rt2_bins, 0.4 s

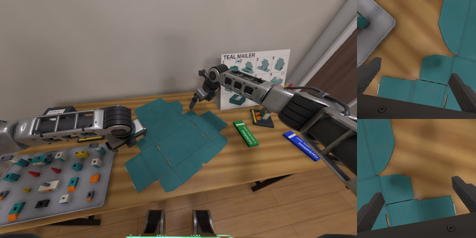R 623 -113 836, 27 21 -94, 61 -79 0, 110. L 379 198 836, 27 21 -94, 62 -79 0, 110. Base. Head 0 48. Camera 119 0 1262, 67 0 -74, 0 -100 0

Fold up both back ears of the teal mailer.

0 128 128 128 128 128 128 124 128 128 128 128 128 128 116 128 128 128 128 128
